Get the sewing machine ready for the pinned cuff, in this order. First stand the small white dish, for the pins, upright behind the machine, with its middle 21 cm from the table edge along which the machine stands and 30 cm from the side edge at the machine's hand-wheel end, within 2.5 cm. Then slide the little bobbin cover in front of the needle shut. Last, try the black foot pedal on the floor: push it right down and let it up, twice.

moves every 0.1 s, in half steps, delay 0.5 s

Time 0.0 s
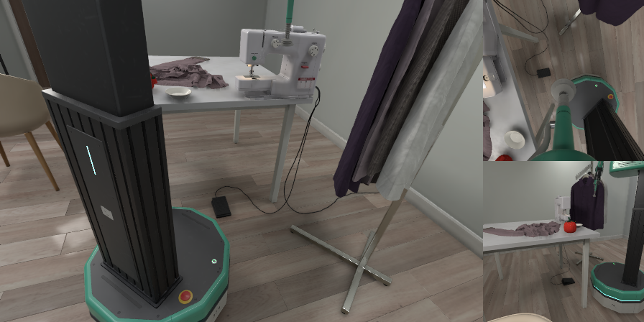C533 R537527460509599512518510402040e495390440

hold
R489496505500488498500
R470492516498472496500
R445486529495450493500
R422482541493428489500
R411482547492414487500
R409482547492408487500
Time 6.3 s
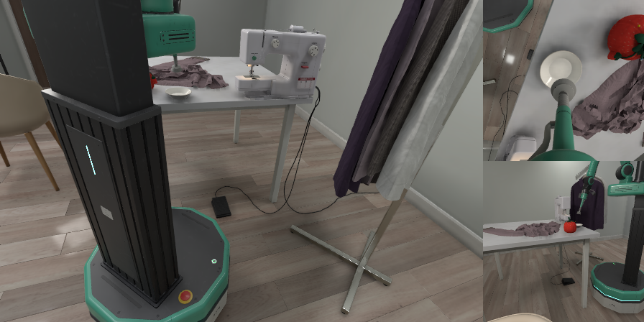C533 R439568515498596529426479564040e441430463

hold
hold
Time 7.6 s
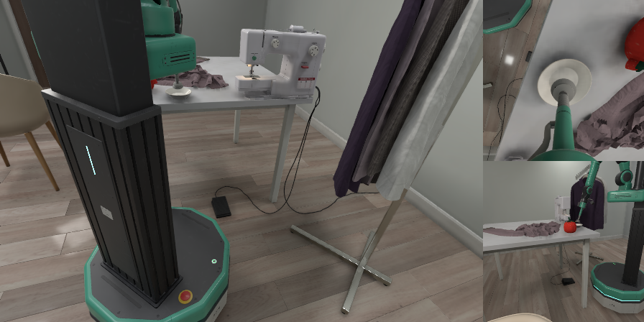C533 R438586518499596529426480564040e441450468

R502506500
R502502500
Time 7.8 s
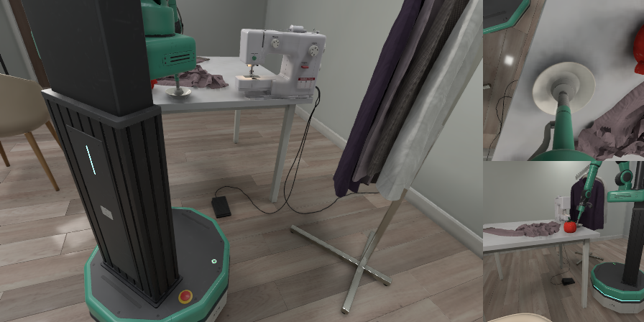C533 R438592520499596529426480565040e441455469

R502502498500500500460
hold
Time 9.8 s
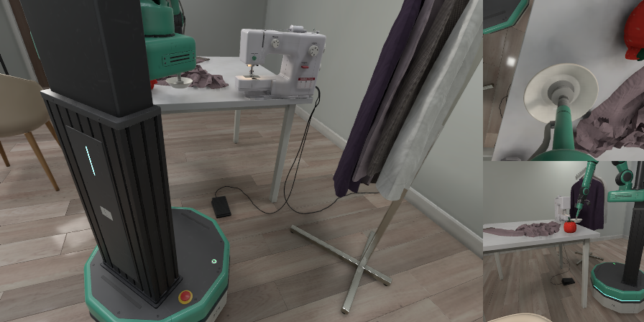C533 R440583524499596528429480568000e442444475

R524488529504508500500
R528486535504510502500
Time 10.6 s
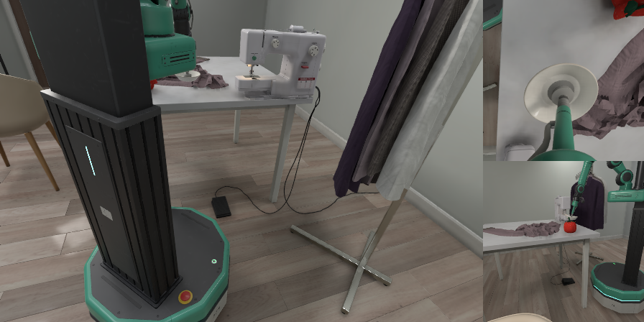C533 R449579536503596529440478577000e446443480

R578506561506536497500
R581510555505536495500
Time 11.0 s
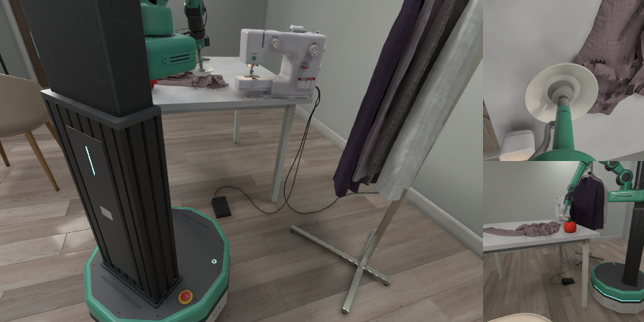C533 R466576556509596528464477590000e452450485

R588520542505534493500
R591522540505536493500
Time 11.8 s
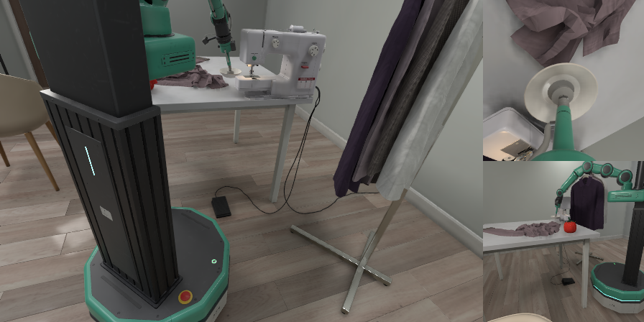C533 R499583574525594522510475596000e464475496

R512526513
R507520507502500498500
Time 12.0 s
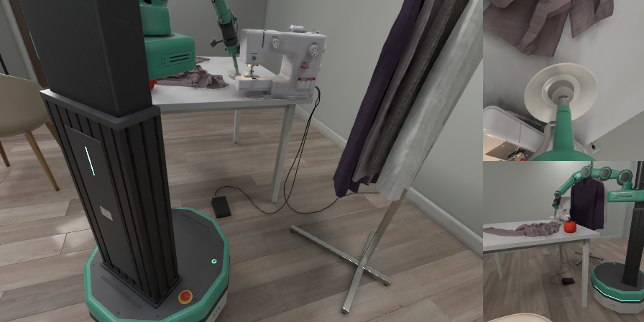C533 R509588578529594520521474594000e467486497

hold
hold
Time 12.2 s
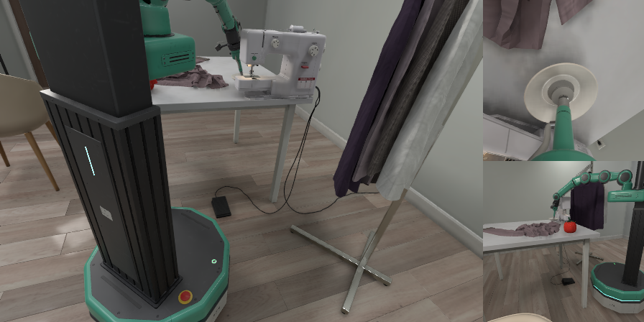C533 R512592579530594519523473594000e469495498

R503508506498500498530
hold
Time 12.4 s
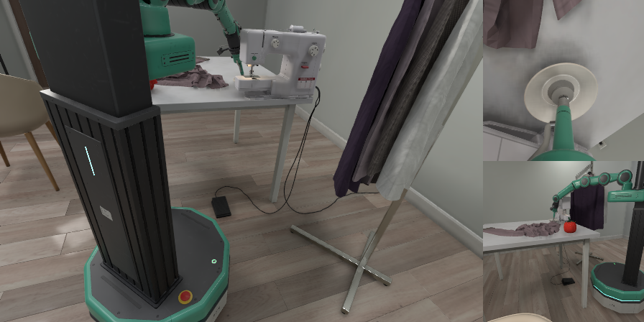C533 R513595580530593519524473593000e469501498

hold
R505506505
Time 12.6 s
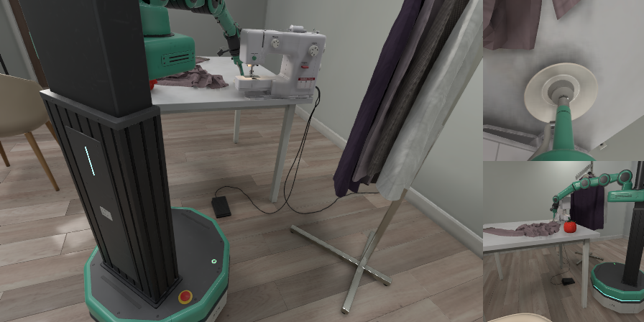C533 R513595580530593520523473593000e469502498

hold
hold
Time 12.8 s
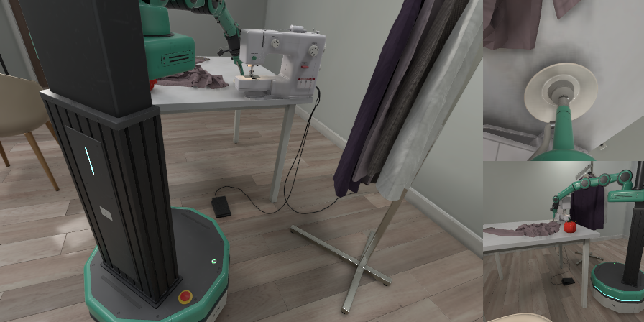C533 R513595580529594519523474594000e469504497

R497498492
R495484493
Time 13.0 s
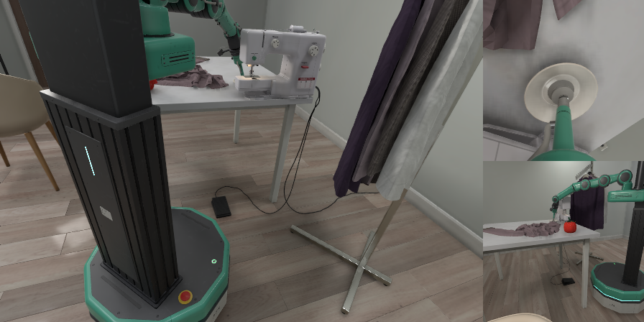C533 R513596581530594518523474594040e469505497

R489462489500498500500
R474436485500494502500
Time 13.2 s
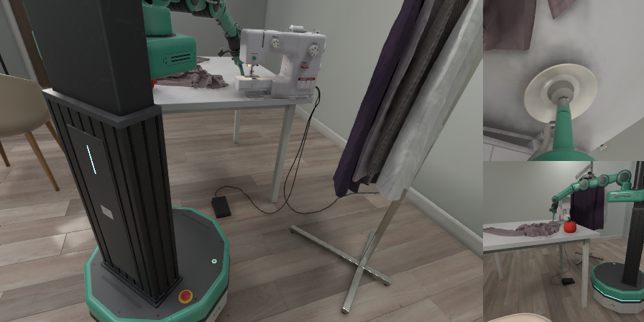C533 R513596581530593519523474594040e469503498

R457422479500492504500
R434438468501488508500
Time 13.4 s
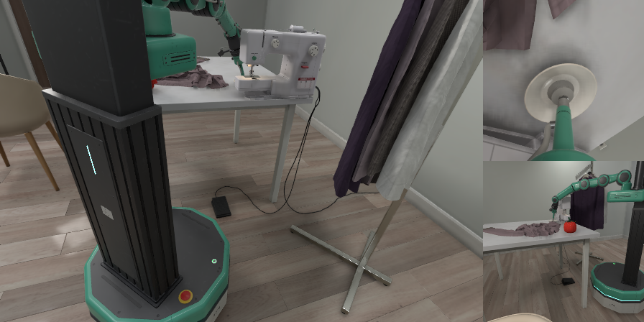C533 R513595581530593519523474594040e469502498

R415464460500482514500
R406482457500478518500
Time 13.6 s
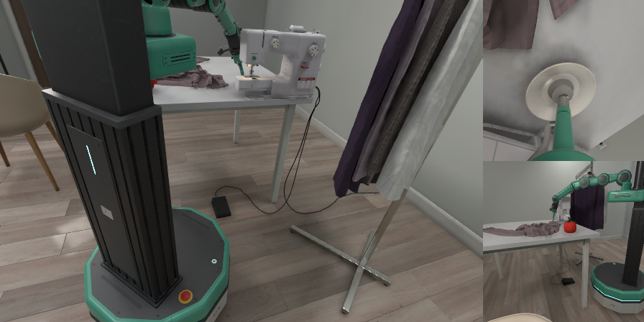C533 R512592580530593519523474594040e468496498

R412488452502478518500
R434484435512482513500
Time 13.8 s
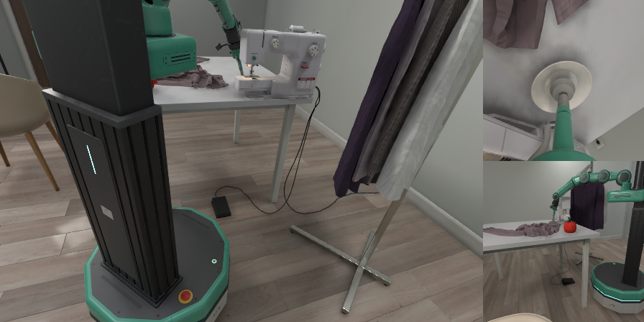C533 R508584579529594520520473594040e467483497

R463476422521488506500
R501470419524496499500
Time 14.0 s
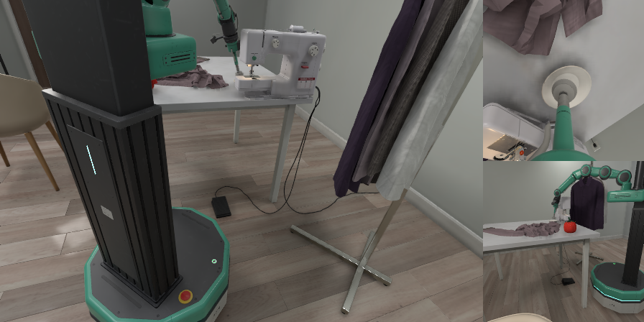C533 R499580575523595522515474595040e464472495

R526472426524504495500
R540474427525508493500
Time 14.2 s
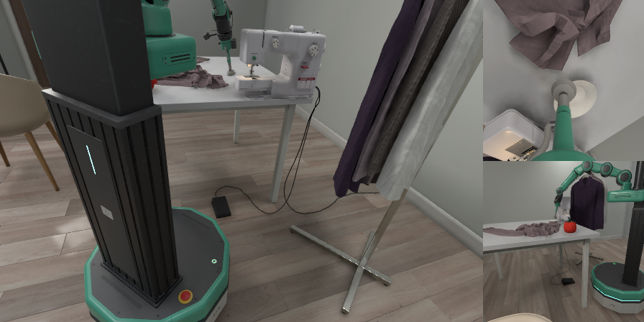C533 R489579570515596525509474596040e462464492

R547476418529510489500
R550482410529512487500
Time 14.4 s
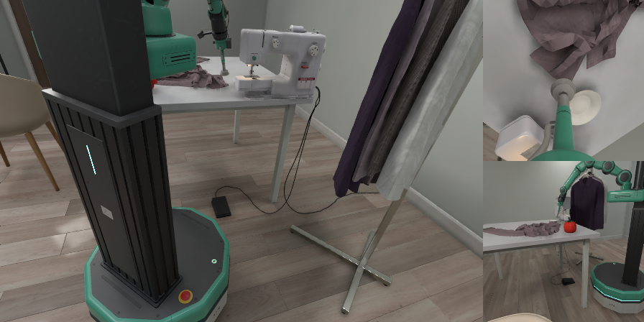C533 R484576562512594533505466594040e461454486

R547492406529510487500
R549494422528502495500
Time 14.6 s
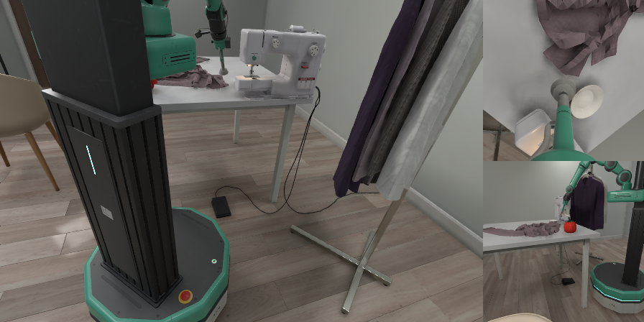C533 R488573552515589543505455589040e462448481

R558492449529494505500
R565488470530488513500
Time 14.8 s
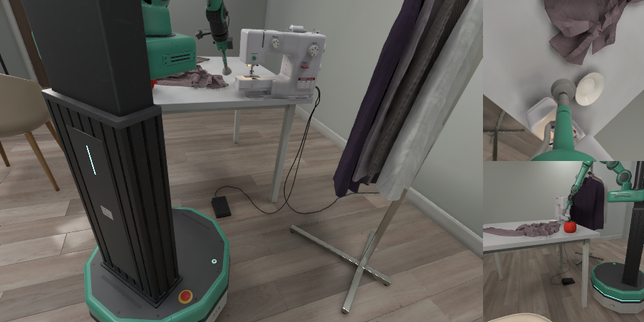C533 R493570543521583552506446584040e464444475

R568488482528482517500
R571486492530476519500
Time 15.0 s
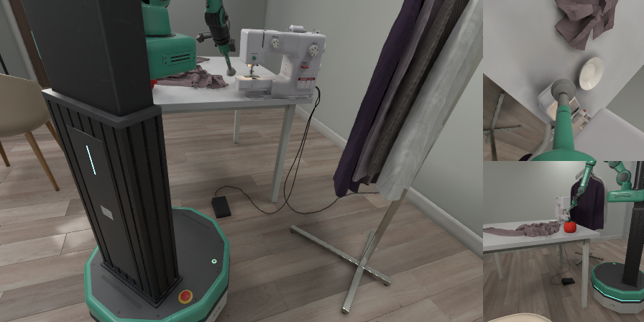C533 R497570535525578558506439579040e467442471

R572486495530474517500
R568486498528472515500
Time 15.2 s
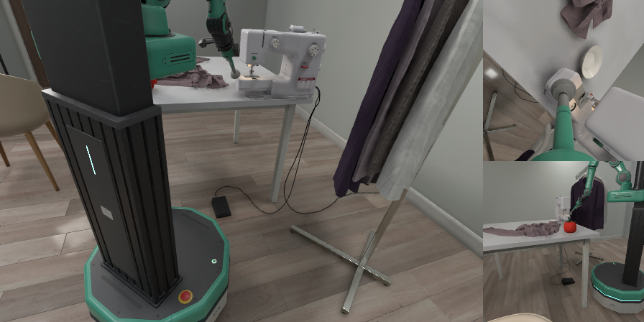C533 R503569529523571566506431572040e475444467

R554486498522476512500
R538490498515482508500
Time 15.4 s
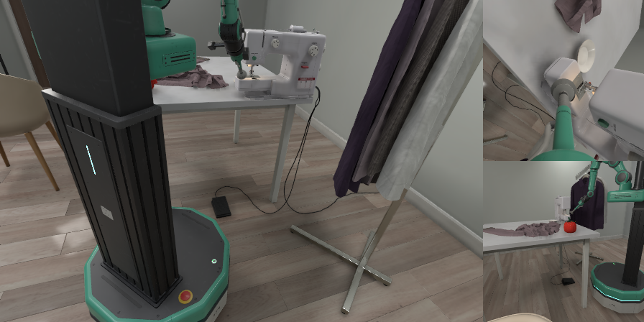C533 R510568527515565575506424565040e485447462

R520494500511490505500
hold
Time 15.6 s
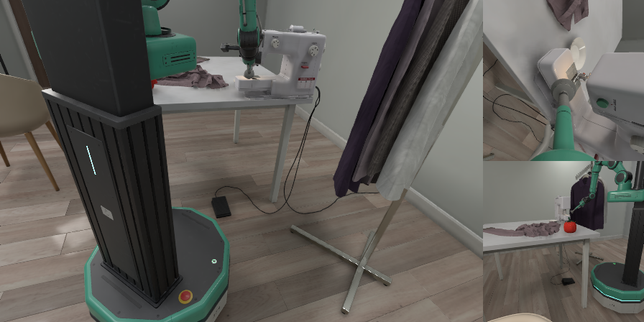C533 R518566527503557582505418557040e495452457

hold
hold
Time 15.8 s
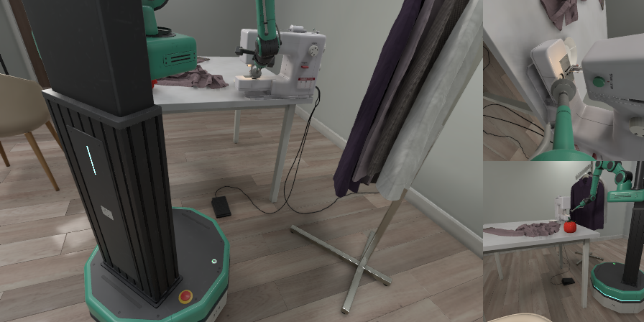C533 R525565527493550587505413550040e503458454

hold
hold
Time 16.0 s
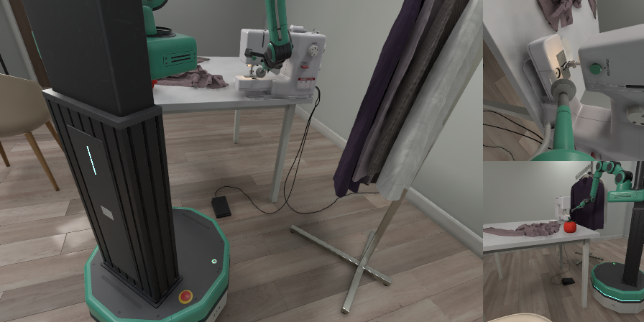C533 R527565527488545588505411546040e506461453

R498498498
R496498498
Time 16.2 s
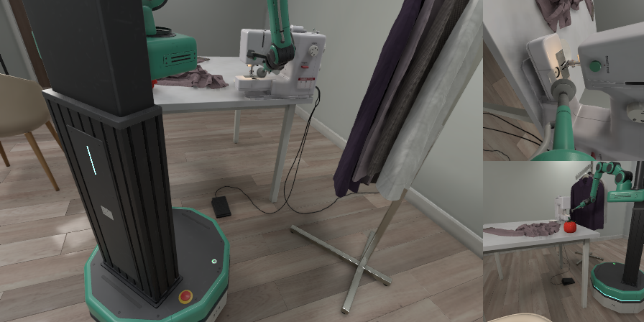C533 R527565527488545588504411546040e506461452

hold
hold
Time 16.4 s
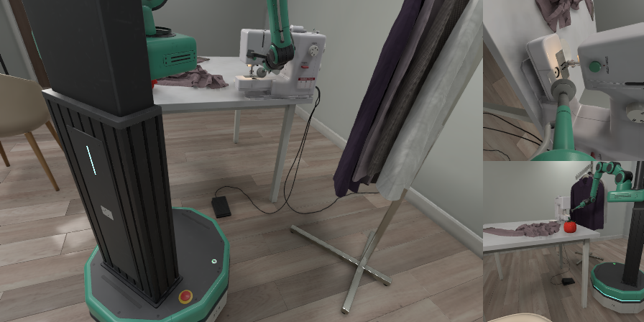C533 R527565527488545588504411546040e506461453

R500498500
hold
R497502506
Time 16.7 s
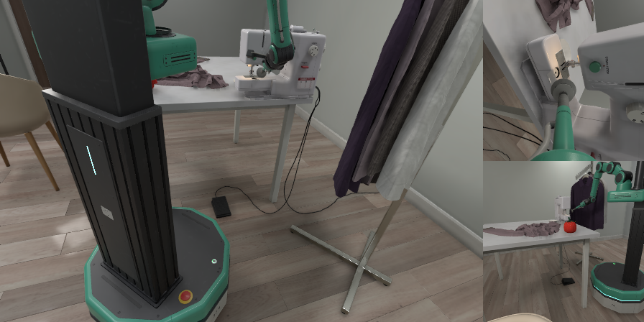C533 R527564527488545588504411546040e506461453

R488506520500498500500
R484512532
R482518536
R483524530500498500500
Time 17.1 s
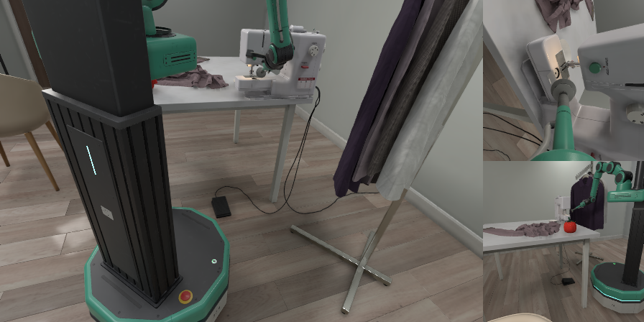C533 R527564527488545588504411546040e505461453

R492522519
R497520512
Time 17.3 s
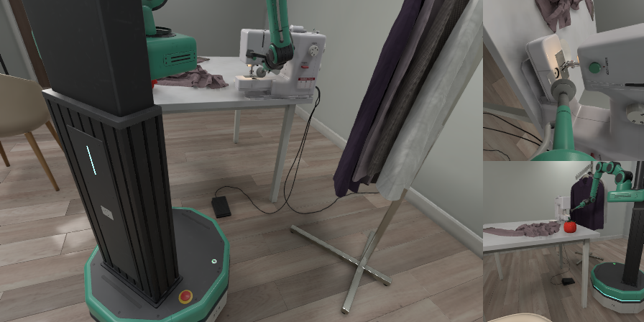C533 R526565529487545588504411546040e505462454

R498516516
R494514521
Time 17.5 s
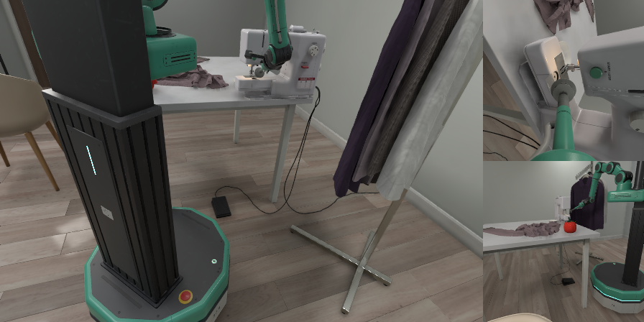C533 R525566532487545588504411546040e504463457

R491514525
R491512525
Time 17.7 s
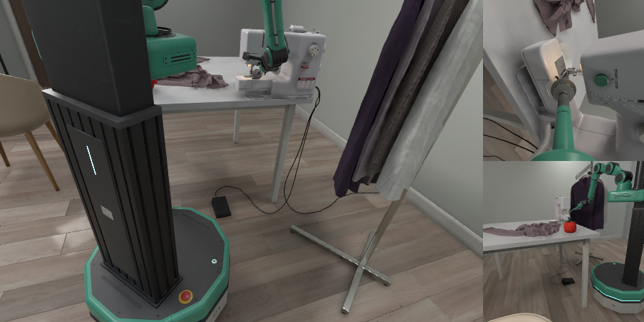C533 R523569535486546588504411546040e505466459

R491510525
R489512523
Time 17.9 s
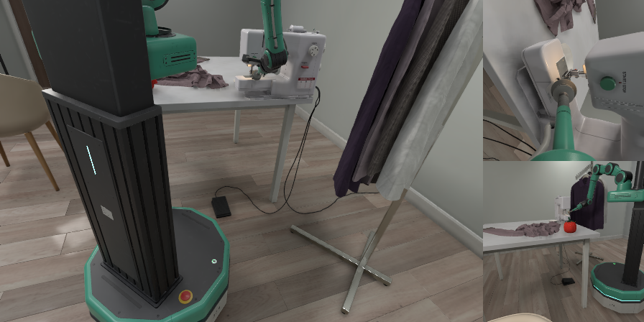C533 R523571538486545588503411546040e505468461

R490512519
R490516515
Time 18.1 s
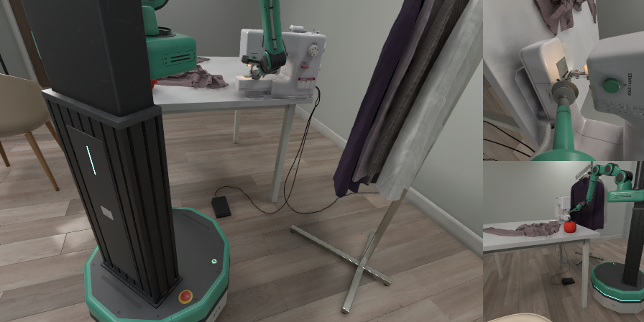C533 R522572540486545588503411546040e504469462

R489522511
R489524507
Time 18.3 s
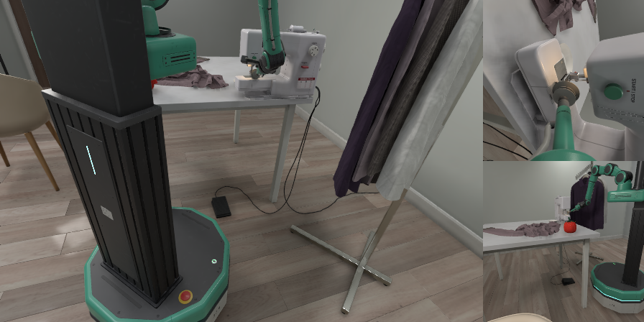C533 R522572543487545588503411546040e503469464

hold
R488522503500500502500
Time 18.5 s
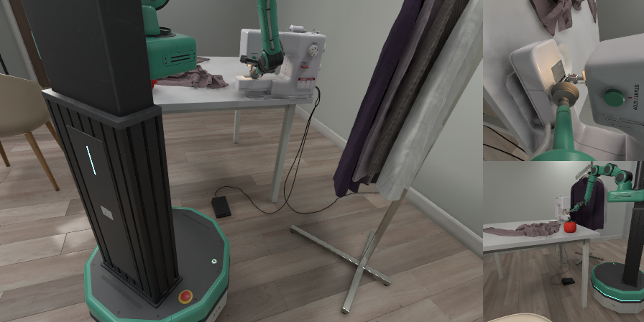C533 R521572545487545588503411546040e502470466

hold
hold
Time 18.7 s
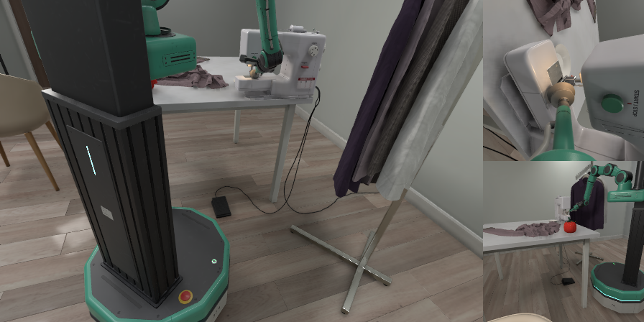C533 R521572547487545588503411546040e502470466

hold
hold
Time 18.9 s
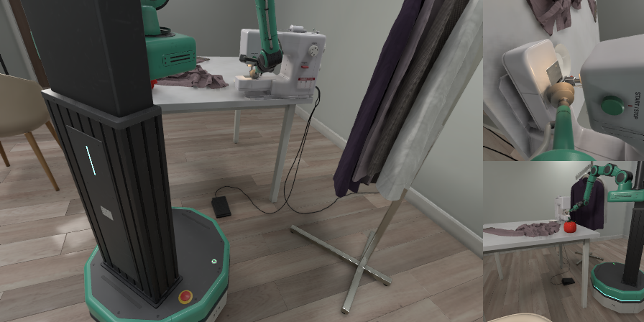C533 R521572547487546588503412547040e502470467

R491510495
R493498489
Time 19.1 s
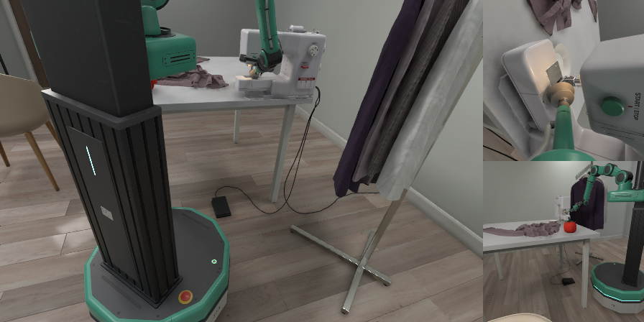C533 R521572547487546588503412547040e501470467

R497484472
R504474451
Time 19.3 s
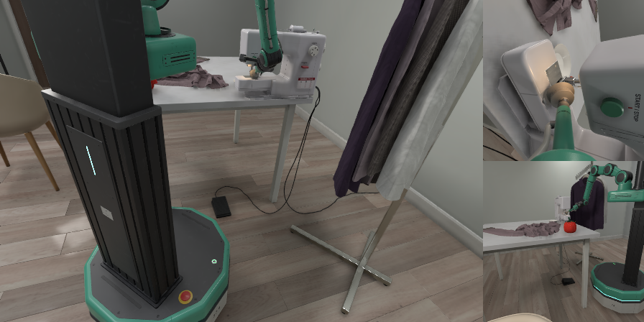C533 R521572548487546588503412547040e501470467

R513476426500504500500
R517490409498506502500
R516524416495516505500
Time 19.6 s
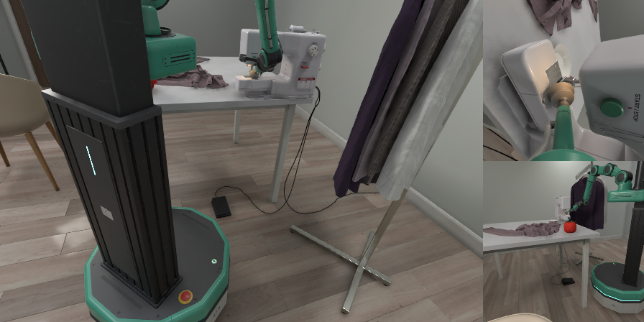C533 R521572547487547587503412547040e501468466

R510560434489524505500
R506578453485530506500
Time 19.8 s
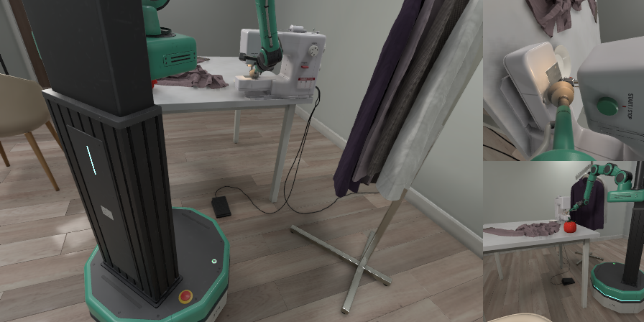C533 R521570544487547587503412547040e502466463

R505582461485532506500
R502582468485530506500
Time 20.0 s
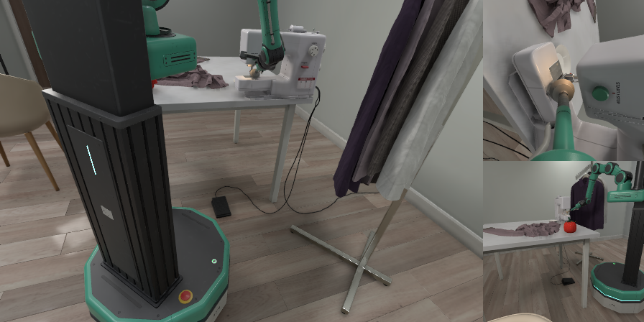C533 R522568536488547587504412548040e504463458

R502580470484530504500
R503580471484532504500
